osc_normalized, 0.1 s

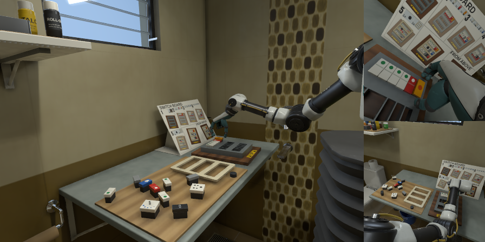R 582 -490 84, 1 2 -100, 98 -18 1, 56, tips 14 11 124, 24 82 125, 6 82 126, -10 42 58, -22 41 53. Base. Camera 294 685 393, 40 -90 -18, -92 -40 -4

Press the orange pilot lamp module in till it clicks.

[-0.060, -0.005, -0.002, -0.005, 0.004, -0.001, -0.23, 0.000, 0.000, 0.000, 0.000, 0.000, 0.000, 0.000, 0.000, 0.000, 0.000, -0.003, 0.012, -0.001, -0.003, 0.010, 0.000, 0.000, 0.000]
